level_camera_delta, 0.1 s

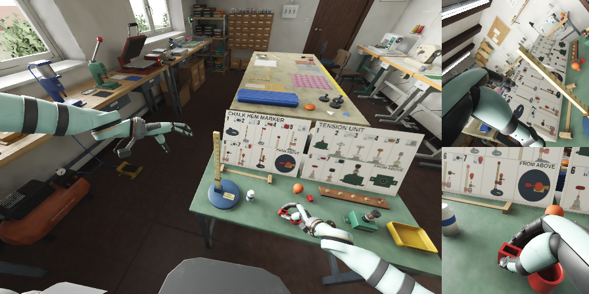R 261 630 254, -59 77 25, 39 0 92, 14, tips 14 26 105, 17 52 105, 4 52 106. L -147 340 377, 41 89 18, -82 45 -36, 81, tips 13 10 103, 18 -89 104, 3 -89 105. Base. Camera 667, 0 69 72, 100 1 0

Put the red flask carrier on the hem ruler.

R495461502500500500486t500514496i500493498m500495498 L500500500500500500500 B500500500
